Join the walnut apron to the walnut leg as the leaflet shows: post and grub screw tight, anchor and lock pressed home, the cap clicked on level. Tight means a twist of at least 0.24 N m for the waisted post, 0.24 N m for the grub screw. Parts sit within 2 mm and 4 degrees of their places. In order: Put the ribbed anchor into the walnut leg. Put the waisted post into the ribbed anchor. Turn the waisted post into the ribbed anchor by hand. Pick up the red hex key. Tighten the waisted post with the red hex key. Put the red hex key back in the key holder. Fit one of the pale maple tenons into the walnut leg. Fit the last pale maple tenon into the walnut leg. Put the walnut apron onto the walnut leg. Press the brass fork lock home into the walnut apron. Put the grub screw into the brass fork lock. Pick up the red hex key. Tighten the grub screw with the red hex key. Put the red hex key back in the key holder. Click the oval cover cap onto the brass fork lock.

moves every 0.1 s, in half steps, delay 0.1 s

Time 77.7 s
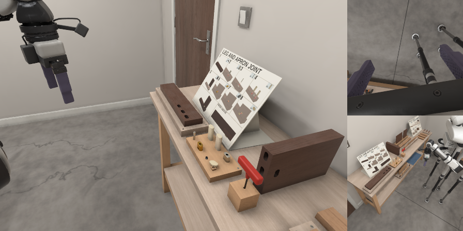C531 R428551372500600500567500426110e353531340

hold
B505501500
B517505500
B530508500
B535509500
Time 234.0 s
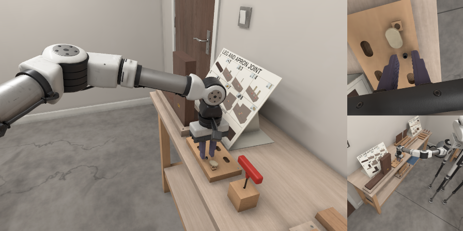C531 R524614386501600500405501470022e439534369

R500510500
R500508500
R500506500
R500506500
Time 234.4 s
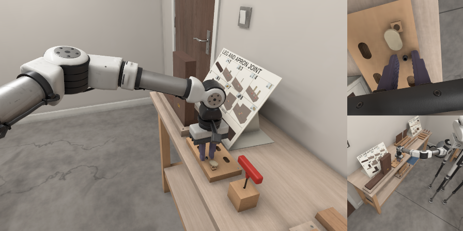C531 R524616386501600500405501470022e439535369

R500506500
R500506500
R500500500
hold
hold
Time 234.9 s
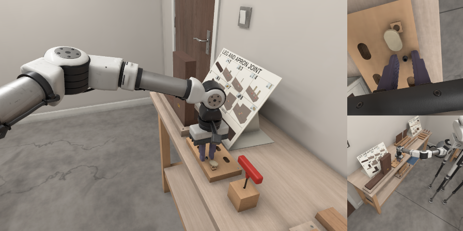C531 R524616385501600500405501470022e439535369

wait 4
R500498500
R500494500
hold
hold
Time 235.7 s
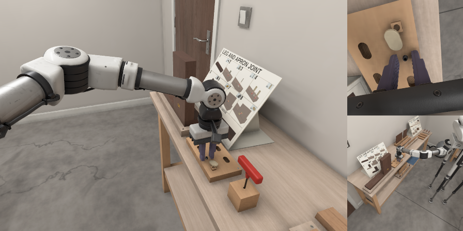C531 R524616386501600500405501470022e439535369

hold
R500500500500500500478
hold
hold
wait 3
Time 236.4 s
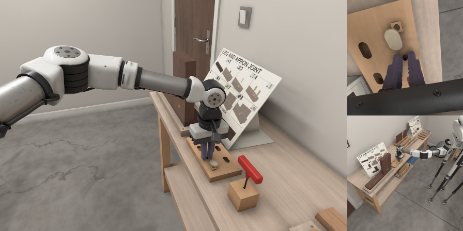C531 R524616385501600500405501470007e439534369

hold
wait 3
R500488500
R499474502
R497454503499502497500
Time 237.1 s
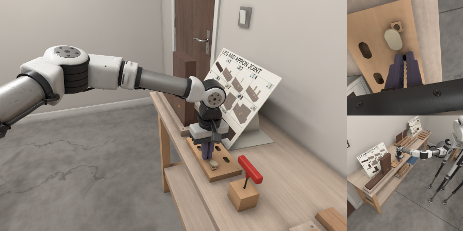C531 R524615385501600500405501470006e439534369

R491442507497504492500
R477450521491508479500
R459468536482512468500
R442482551477516453500
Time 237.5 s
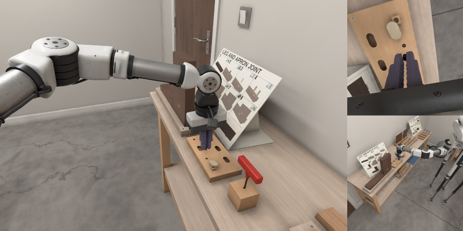C531 R522605387508600497404507473006e432530370

R433486558475520443500
R428486565477520436500
R429484567481518433500
R435488576491508428500
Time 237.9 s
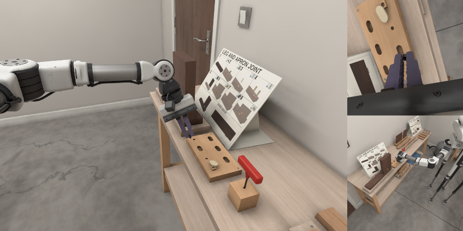C531 R509601399542588479410539482006e404544371

R446492586501496423500
R463496597518478419500
R478498603531460420500
R487500602537450424500
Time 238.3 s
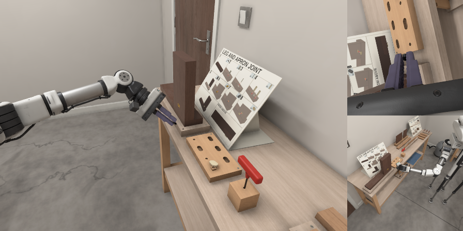C531 R496599419586548486450585484006e385577358

R490500599537446431500
R495504592529454447500
R501508582521466463500
R508508559512480481500
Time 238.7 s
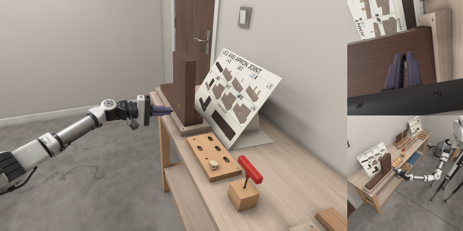C531 R493598439597506524495600497006e393599347

R512508535
R510502514
R507500505
hold
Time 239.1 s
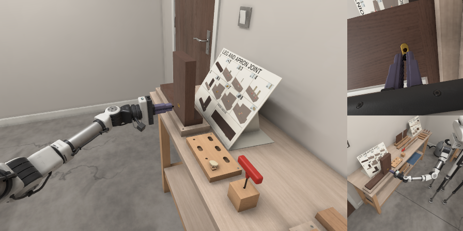C531 R495599446595499530500600501006e397599348

hold
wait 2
R501500498
R501502496
R501502498
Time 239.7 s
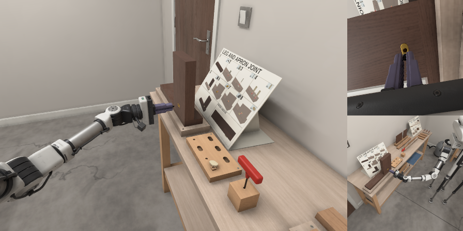C531 R495599446595500530500600500006e397599348

hold
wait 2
R502500501
R504500501
R506498502
